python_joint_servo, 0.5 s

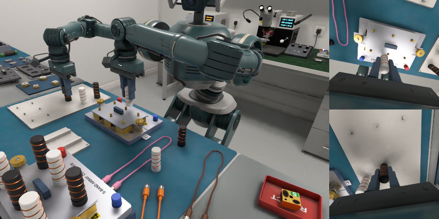R joints 106 61 -100 102 -82 92 -139, 450 -312 45, 0 0 -100, 0 -100 0, 22. L joints 105 12 -85 98 -75 96 -92, 379 -23 103, 0 1 -100, 0 -100 -1, 22. Torso joints 272. Base. Camera 823 506 430, -67 -56 -49, -65 76 3
right.servo_j([1.851, 1.067, -1.752, 1.788, -1.426, 1.612, -2.431])
right.gripper.move(0.022)
left.servo_j([1.825, 0.205, -1.487, 1.709, -1.303, 1.675, -1.614])
left.gripper.move(0.022)
torso.move(0.272)
base.move(0.000, 0.000, 0.000)

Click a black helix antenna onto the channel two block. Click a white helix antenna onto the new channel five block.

right.gripper.move(0.000)
left.servo_j([1.821, 0.168, -1.490, 1.667, -1.315, 1.669, -1.620])
left.gripper.move(0.000)
